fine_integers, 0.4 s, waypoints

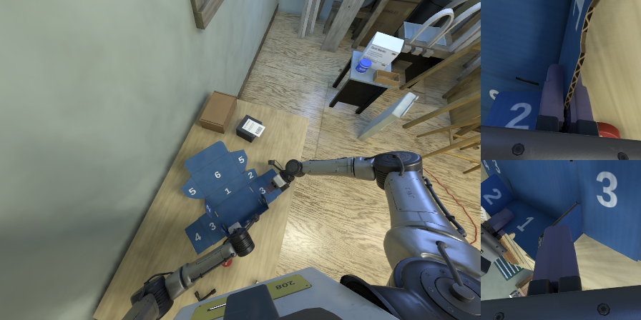R 325 -189 77, -25 72 -64, 21 -61 -77, 0. L 182 9 52, 20 7 -98, -92 -34 -21, 2. Base. Camera 214 -14 875, 35 -9 -93, -25 -97 0
32523,-18880,7710,-22407,-3818,1797,0,18239,921,5153,-24257,16953,-1802,250,0,0,0

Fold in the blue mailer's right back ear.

42040,-19853,5245,-22350,-2272,1102,0,18274,925,5056,-24273,16977,-1782,0,-4,-4,0
